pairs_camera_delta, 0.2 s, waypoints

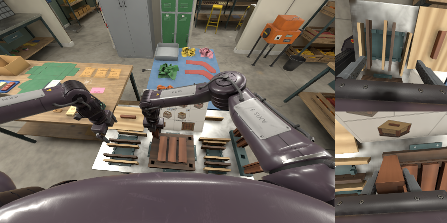R -77 119 699, 0 58 82, 100 6 -4, 50. L -307 104 609, 0 57 82, 7 -82 57, 110. Base. Head 0 55. Camera 766, 0 -57 -82

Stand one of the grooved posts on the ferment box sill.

R: position x=+0 y=+0 z=+0 rotation rx=-0.1 ry=+0.0 rz=+0.0 | L: position x=+0 y=+0 z=+0 | base forward=+0 left=+0 turn_left=+0.0 | head pan=+0.1 tilt=+0.0
